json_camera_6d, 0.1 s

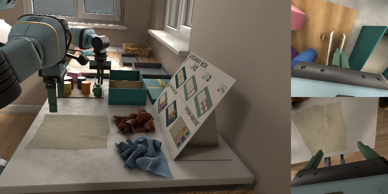R -270 10 753, -7 93 35, 14 36 -92, 110. L -245 -83 1331, -7 93 35, 99 2 16, 3. Base. Camera 444, 7 -93 -35
{"right": {"position": [-0.270, 0.010, 0.753], "rotation": [0.988, 0.017, 0.153, 0.137, 0.360, -0.923], "gripper": 0.110}, "left": {"position": [-0.245, -0.083, 1.331], "rotation": [-0.145, -0.360, 0.922, 0.987, 0.017, 0.162], "gripper": 0.003}, "base": [0.000, 0.000, 0.000]}

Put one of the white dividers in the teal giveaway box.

{"right": {"position": [-0.270, 0.010, 0.753], "rotation": [0.988, 0.017, 0.153, 0.137, 0.360, -0.923], "gripper": 0.110}, "left": {"position": [-0.244, -0.086, 1.329], "rotation": [-0.145, -0.360, 0.922, 0.987, 0.018, 0.162], "gripper": 0.000}, "base": [0.000, 0.000, 0.000]}
